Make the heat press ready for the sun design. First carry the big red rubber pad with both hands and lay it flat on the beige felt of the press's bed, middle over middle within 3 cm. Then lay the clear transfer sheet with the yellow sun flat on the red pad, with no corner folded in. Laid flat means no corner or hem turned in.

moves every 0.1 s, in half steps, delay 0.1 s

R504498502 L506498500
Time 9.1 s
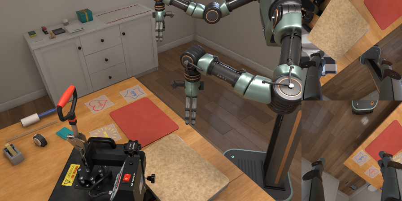C538 R502668628500600500477500403126t500425646i512574647m488574647e575635611 L527674453500600500523500597126t500575645i512426647m488426647e593629410

Lt500492504i500504502m500504502
Lt500462511i500514506m500514506
Lt500430507i500537510m500537510
Lt500407489i500558507m500558507
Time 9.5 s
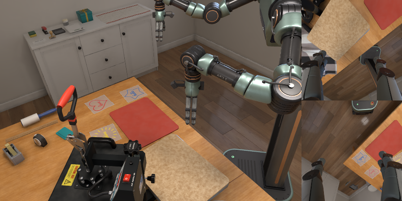C538 R502667628500600500477500403126t500425646i512574647m488574647e575636611 L527674453500600500523500597106t500556653i512433650m488433650e593629409

L503496500t500419476i500547504m500547504
Li500528500m500528500
hold
Li500510499m500510499
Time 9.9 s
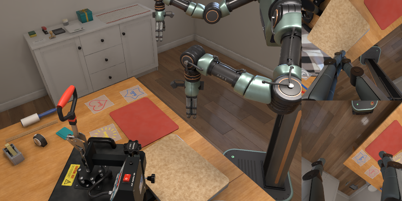C538 R502668628500600500477500403126t500425646i512574647m488574647e575636611 L527674453500600500523500597000t500478643i512475657m488475657e593629410

Lt500485490i500510499m500510499
L502510496497506503500i500510499m500510499
L498532486495518507500t500487490i500509500m500509500
L491560473492532510500t500488490
L486582461488546514500
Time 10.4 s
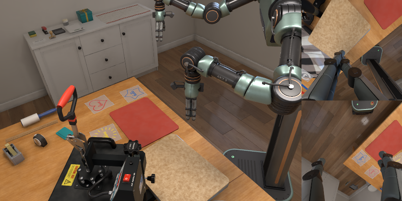C538 R502668628500600500477500403126t500425646i512574647m488574647e575636611 L526677452498600499528502596000t500477642i512474658m488474658e594630409

L482598457486554518500t500485488i500512499m500512499
L484600455485556519500t500483486i500512499m500512499
L484600455484556521500t500484487i500512499m500512499
L484598455484554521500t500484486
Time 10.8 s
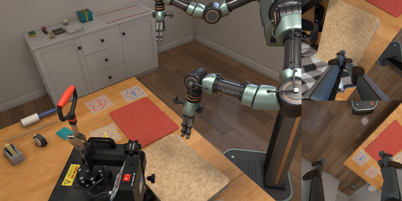C538 R502667628500600500477500403126t500425646i512574647m488574647e575635611 L522696443486599493559514580000t500480644i512476658m488476658e600634409

L485596457484554521500t500484487
L485598457484554521500t500484486i500512499m500512499
L485596457483554523500
L486598456482554525500t500481484i500510499m500510499
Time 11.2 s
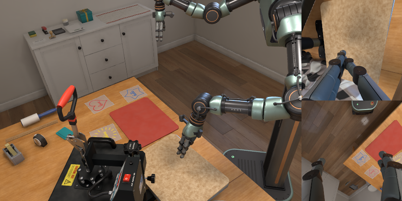C538 R502667628500600500477500403126t500425646i512574647m488574647e575635611 L518716434469595490581531550000t500481644i512477658m488477658e609643413

L490582463482546522500t500482484
L494566473484534518500t500481482i500510499m500510499
L495536486490520512500t500481482i500510499m500510499
L499514496t500485486
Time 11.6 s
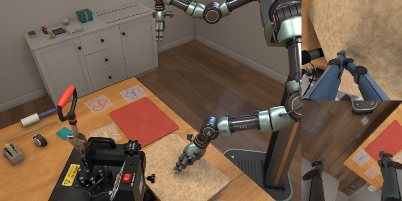C538 R502667628500600500477500403126t500425646i512574647m488574647e575635611 L515734426453588492586548518000t500480643i512477658m488477658e615651419

Lt500483484
Lt500483484
L503496500t500482483i500509499m500509499
Lt500483484
Lt500483484
L504494502t500483483i500508499m500508499
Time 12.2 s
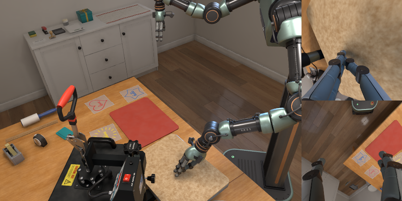C538 R502667628500600500477500403126t500425646i512574647m488574647e575635611 L514736425451587492586550514000t500481642i512477658m488477658e615653420

Lt500484483
Lt500483483
Lt500482482
Lt500482483
Lt500482482
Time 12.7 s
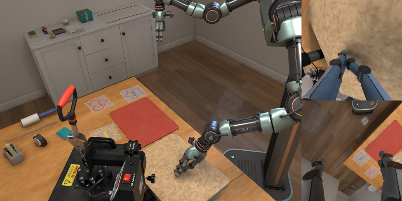C538 R502667628500600500477500403126t500425646i512574647m488574647e575635611 L514736425451587492586550514000t500483642i512479658m488479658e616652420

L501500501
L501504501t500484484
L501508501
L501508501
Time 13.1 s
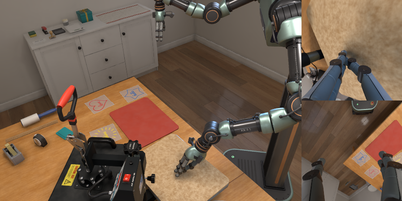C538 R502667628500600500477500403126t500425646i512574647m488574647e575635611 L514736425451587492586550514000t500484641i512479658m488479658e616653420

L501508501499502501500
L501508501
L501510501
L503496500
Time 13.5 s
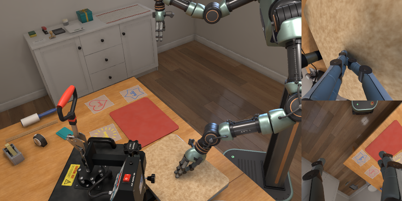C538 R502667628500600500477500403126t500425646i512574647m488574647e575635611 L514739425450586492585550513000t500484641i512480657m488480657e615655422

Lt500480483
Lt500483485
Lt500480482
hold
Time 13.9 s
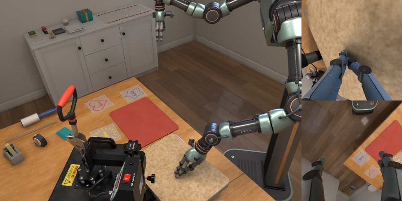C538 R502668628500600500477500403126t500425646i512574647m488574647e575635611 L514739425450586492585550513000t500484642i512480657m488480657e615655422

hold
hold
L501498510t500483484
L498500524t500480481
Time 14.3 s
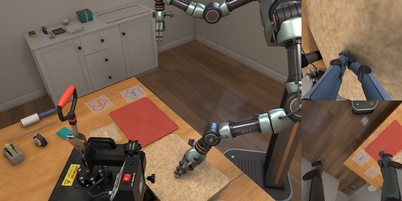C538 R502667628500600500477500403126t500425646i512574647m488574647e575635611 L514739425450586492585550513000t500484641i512480657m488480657e615654422

L495500545t500483484
L493498561t500482483
L493498569
L490498569t500483484
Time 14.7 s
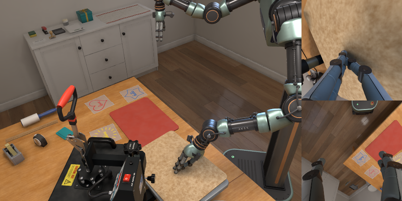C538 R502667628500600500477500403126t500425646i512574647m488574647e575635611 L513739432450586492585551513000t500484641i512480657m488480657e616659426

L491498568
L491498568
L493500569
L491498570
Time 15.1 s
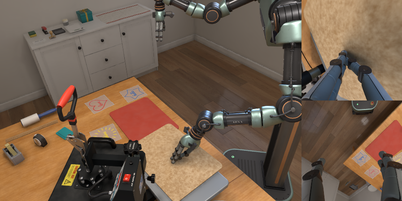C538 R502667628500600500477500403126t500425646i512574647m488574647e575635611 L511739446450586492585550513000t500484641i512480657m488480657e615666436

L491498568
L491500565t500480481
L493500555t500483484
L495500545t500482484
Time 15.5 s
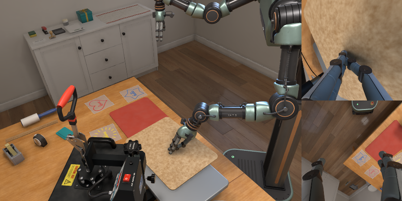C538 R502667628500600500477500403126t500425646i512574647m488574647e575635611 L509739460450586492585551513000t500484641i512480657m488480657e614672449

L499500534
L499500523t500483485
L499500514
hold
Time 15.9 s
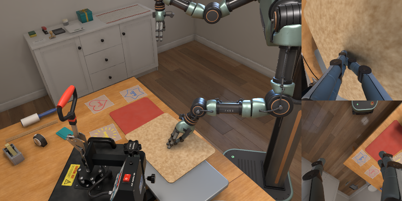C538 R502667628500600500477500403126t500425646i512574647m488574647e575635611 L508739467450586492585551513000t500484641i512480657m488480657e614675455

Lt500482484
Lt500483484
Rt500501500i500499500m500499500 L503498500t500482484
R496502501494500505500t500510500i500490500m500490500 L497482503
R487508504485500514500t500512500i500488500m500488500 L491460508t500482484
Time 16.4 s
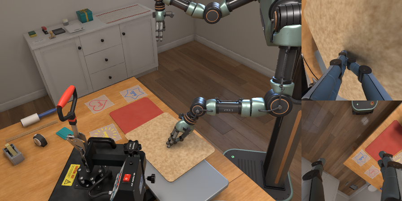C538 R502668628500600500477500403126t500425646i512573647m488573647e575635611 L508739468450586492585551513000t500483641i512480658m488480658e614675456

R481512506472502520500t500511500i500489500m500489500 L465438527501504501500t500482484
R478512506459502524500t500508499i500490499m500490499 L434430552501506504500
R487506504451502520500t500506500i500489500m500489500 L411428571500508506500
R499500501445502517500t500506500i500489500m500489500 L405428576500510506500
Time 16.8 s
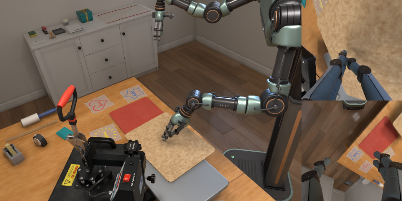C538 R498670628488598483478480405104t500439646i512560647m488560647e578637618 L500729473449586494585551511000t500483641i512480658m488480658e608676459

R512492495444502513500t500506500i500488500m500488500 L405426574500510506500
R520486490444500510500t500507500i500489500m500489500 L408426571501510507500
R526484484444498510500t500508500i500489500m500489500 L411426571501510507500
R526486484444500513500t500508500i500488500m500488500 L413426571501508504500t500482483
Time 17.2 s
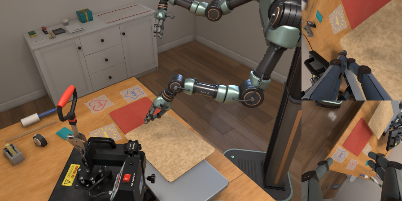C538 R498669627479583448480444420083t500446646i512546647m488546647e583638628 L480714489445584497583555505000t500483641i512479658m488479658e590674474

R523488484446504515500t500509500i500488500m500488500 L412424573501508504500t500483484
R521490484445506517500t500509500i500488500m500488500 L409422572500510506500
R518490484445508517500t500509500i500488500m500488500 L409424572500512506500t500482484
R516490485447510519500t500510500i500495500m500495500 L412424570500510506500t500481483
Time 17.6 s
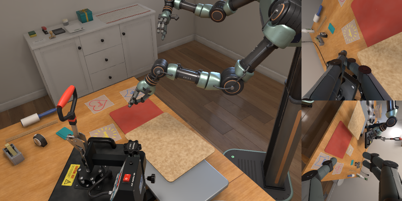C538 R503666623471554421486416447059t500456646i512533647m488533647e591643635 L461699504443582501582557500000t500483641i512479658m488479658e572664487

R516490485445510517500t500512500i500495500m500495500 L413422571500510508500
R518490487447510516500t500512500 L416422571500512508500
R516492488454506515500t500502499i500497499m500497499 L428430561500510508500t500481482
R513492488464504511500t500509497i500491497m500491497 L447444546501508507500
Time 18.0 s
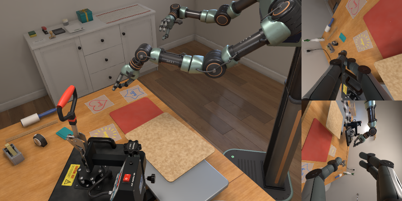C538 R505664621460518410494402482039t500469646i512525647m488525647e599650636 L442684520439579505579561494000t500482641i512479658m488479658e555646497

R509494489477500507500t500502500i500499500m500499500 L473468524t500483484
Rt500511498i500494499m500494499 L493484507503502503500t500484485
R504496496499500501500t500516495i500490497m500490497 L503496497
Rt500500501i500503501m500503501
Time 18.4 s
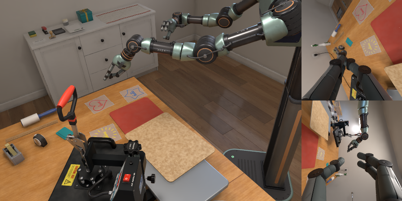C538 R506663620458499409500400501029t500475645i512521646m488521646e601653635 L434676527437577508577564491000t500482641i512479658m488479658e549634500

hold
hold
hold
R504496496
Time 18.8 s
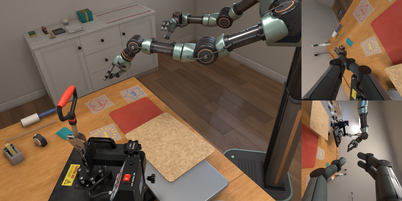C538 R507663620458500409500400500029t500476645i512522647m488522647e601653635 L435676526437577508576564491000t500482641i512479658m488479658e549634500

R505494493 L504500496
L506500495
R504496496
hold
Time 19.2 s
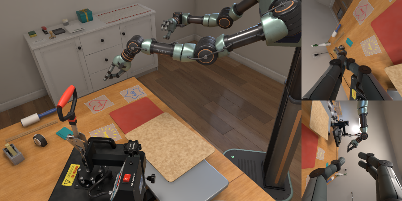C538 R507662619458500409500400500031t500475646i512524647m488524647e602653635 L435676526437577508576564491000t500482641i512479658m488479658e549635500

hold
hold
R503500497 L503502497
R503508497e492506500 L503508497e496502501
R503518497e492516500 L504516499e496512501
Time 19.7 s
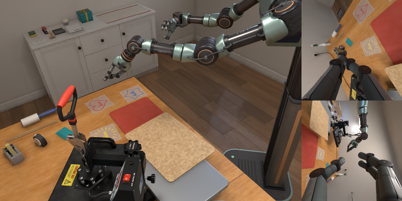C538 R507662619458500409500400500031t500475646i512524647m488524647e602653635 L435677526437577508576564491000t500482641i512479658m488479658e549635500

R503526497e492526500 L504524499e496522501
R501530499e492530500 L504532499e496528501
R501538499e493536498 L503540497e496532501
R503544497e493538498 L503546497e496536501
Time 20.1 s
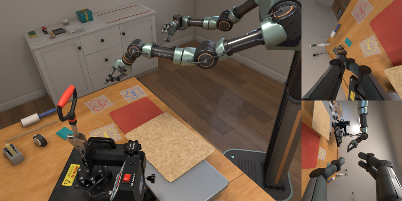C538 R507668619458500409500400500031t500475646i512524647m488524647e602659635 L435682526437577508576564491000t500482641i512479658m488479658e549640500

R503552497e492538497 L503552497e496536501
R503546497e492538500 L503546497e496536501
R503542497e493538498 L504542499e496536501
R503538497e494538500 L504538499e496536501
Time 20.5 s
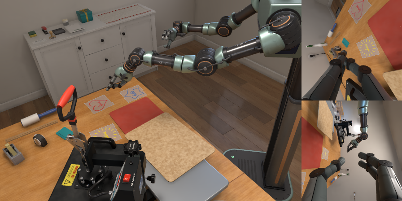C538 R507678619458500409500400500031t500475646i512524647m488524647e601668634 L435693526437577508576564491000t500482641i512479658m488479658e549649500

R504542499e494538500 L506542497e496538501
R503540497e493538498 L504542496e496536501
R503540497e493538498 L503540497e496536501
R503540497e493538498 L503540497e496536501
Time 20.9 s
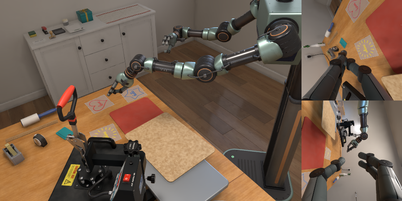C538 R507687619458500409500400500031t500475646i512524647m488524647e601676634 L435702526437577508576564491000t500482641i512479658m488479658e549658500

R501538499e494536500 L504538499e496534501
R503538500e494536500 L504538499e496534501
R504538499e494538500 L504536499e496534501
R503538497e494540500 L503538497e496536501
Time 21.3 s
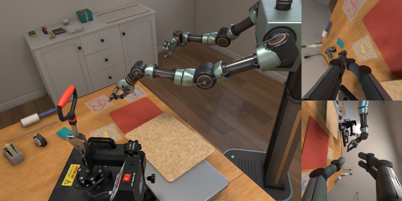C538 R507696619458500409500400500031t500475646i512524647m488524647e601685635 L435710526437577508576564491000t500482641i512479658m488479658e549667500

R503540497e493538498 L503540497e496536501
R503540497e493538498 L503542497e496536501
R503540497e493538498 L503540497e496536501
R503538497e494538500 L504538499e496536501
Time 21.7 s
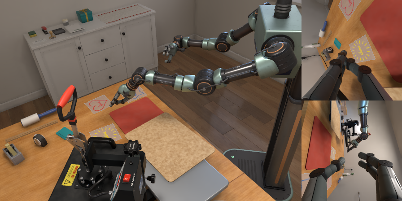C538 R507705619458500409500400500031t500475646i512524647m488524647e601694635 L435719526437577508576564491000t500482641i512479658m488479658e549675500

R503538497e494538500 L504536499e496536501
R503542497e493538498 L504542499e496536501
R501540499e492536500 L503542497e496536501
R501538499e494538500 L503540497e496536501
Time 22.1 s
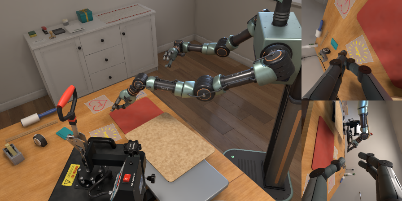C538 R507714619458500409500400500031t500475646i512524647m488524647e601703634 L435728526437577508576564491000t500482641i512479658m488479658e549684500

R501538499e494538500 L503538497e496536501
R504542499e494540500 L504540499e496536501
R503542497e494540500 L504542499e497538500
R503540497e494540500 L504542499e497538500
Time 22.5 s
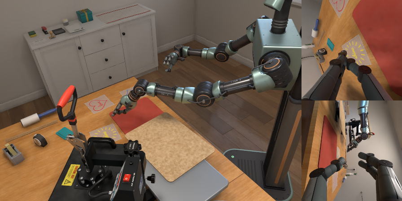C538 R507722619458500409500400500031t500475646i512524647m488524647e601711635 L435737526437577508576564491000t500482641i512479658m488479658e549693500

R501538499e494538500 L503540497e497536500
R503538497e494538500 L503538497e496536501
R503538497e494538500 L503538497e496536501
R503540497e494538500 L504540499e496536501
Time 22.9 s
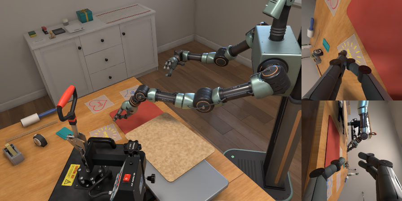C538 R507731619458500409500400500031t500475646i512524647m488524647e601720635 L435745526437577508576564491000t500482641i512479658m488479658e549702500

R501538499e494538500 L504538499e496534501
R501538499e494538500 L503536497e496534501
R501538499e494540500 L501536499e496536501
R504534499e496542501 L503534497e496538501
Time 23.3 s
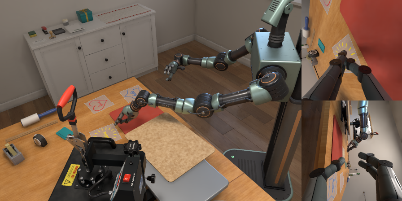C538 R507740619458500409500400500031t500475646i512524647m488524647e601729634 L435754526437577508576564491000t500482641i512479658m488479658e549710500

R504526499e499540501 L504528499e499536501
R503518497e497528500 L504520499e499524501
R501512499e494514500 L504512499e496510501
hold
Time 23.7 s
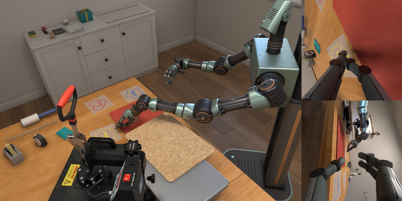C538 R507746619458500409500400500031t500475646i512524647m488524647e602737635 L435760526437577508576564491000t500482641i512479658m488479658e549718500

hold
hold
L501502499
L501504499
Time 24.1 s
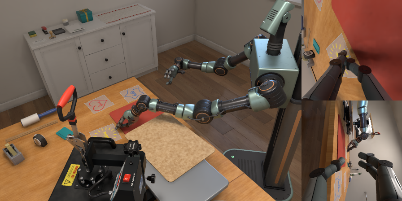C538 R507747619458500409500400500031t500475646i512524647m488524647e602738635 L435761526437577508576564491000t500482641i512479658m488479658e549719500

L503506497499500501500
L504508499
L506510500
L503510500
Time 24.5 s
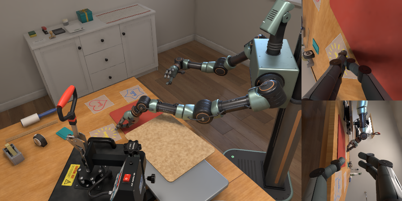C538 R507747619458500409500400500031t500475646i512524647m488524647e601738635 L435762526436577508576564491000t500482641i512479658m488479658e549719500

L504512499
L504510499
L504510499
L503508500
